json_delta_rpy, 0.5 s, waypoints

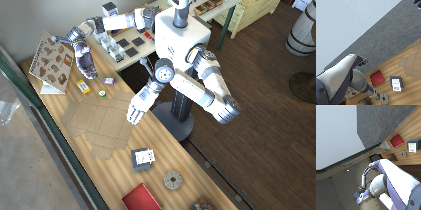R 580 -5 1531, -11 85 52, 48 50 -72, 96, tips 15 -12 123, 21 106 124, 4 106 125, -13 107 122, -28 104 102. L 521 280 1447, 0 0 -100, -100 0 0, 96, tips 15 12 123, 21 -106 124, 4 -106 125, -13 -107 122, -28 -104 102. Base. Camera 759 661 2244, -33 -39 -86, -77 63 2

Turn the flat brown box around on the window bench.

{"right": {"position": {"x": 129.3, "y": -115.3, "z": -27.5}, "rotation": {"roll": 90.1, "pitch": 45.2, "yaw": 42.1}, "thumb": {"thumb_x": -0.1, "thumb_y": 0.1, "thumb_z": 0.0}, "ring": {"ring_x": 0.0, "ring_y": -0.1, "ring_z": 0.0}}, "left": {"position": {"x": 0.2, "y": 0.2, "z": -0.2}}, "base": {"forward": 0.0, "left": 0.2, "turn_left": 0.0}}
